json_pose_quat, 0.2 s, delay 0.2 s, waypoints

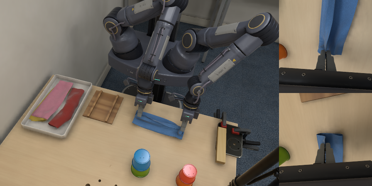R 397 42 45, 32 0 -95, -95 -1 -32, 2. L 407 250 48, 32 0 -95, -95 1 -32, 2. Base. Camera 1049 193 988, -63 -16 -76, -31 95 6
{"right": {"position": [0.397, 0.042, 0.045], "rotation": [0.116, -0.700, 0.695, -0.116], "gripper": 0.002}, "left": {"position": [0.407, 0.250, 0.048], "rotation": [0.114, -0.694, 0.702, -0.116], "gripper": 0.002}, "base": [0.000, 0.000, 0.000]}

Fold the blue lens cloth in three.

{"right": {"position": [0.385, 0.041, 0.033], "rotation": [0.155, -0.695, 0.684, -0.158], "gripper": 0.003}, "left": {"position": [0.394, 0.248, 0.034], "rotation": [0.157, -0.688, 0.691, -0.154], "gripper": 0.003}, "base": [0.000, -0.001, 0.000]}
